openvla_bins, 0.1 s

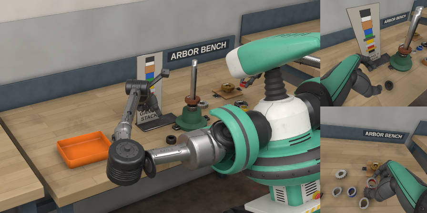R 348 -99 2007, -50 81 30, -24 -46 85, 18, tips 15 24 124, 15 69 125, 6 45 63, -10 43 56, -22 42 51. L -11 19 1721, 44 68 58, 37 45 -81, 51, tips 15 -14 124, 24 -79 125, 6 -79 125, -10 -40 66, -21 -39 59. Base. Camera 957, 2 -88 -47

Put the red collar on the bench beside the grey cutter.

137 137 141 128 131 129 8 128 130 128 128 127 127 128 128 128 128 128 128 128 128 128 128 128 128 128 128 128 134 128 128 128 128 128 128 128 128 128 128 128 128 128 128 128 128 128 128
